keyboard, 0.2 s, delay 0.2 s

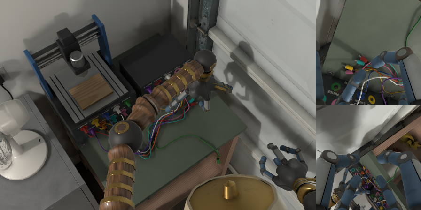R 413 1404 579, -24 50 83, -87 27 -41, 61, tips 0 -40 179, 41 0 179, 0 41 179, -40 0 179. L 133 1392 824, -1 100 1, 35 1 -94, 22, tips 0 21 162, 142 0 161, 0 -20 162, -142 0 162. Base. Camera 2301, -3 87 50, 100 3 0

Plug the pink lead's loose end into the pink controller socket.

L> k1 index -1 0 0
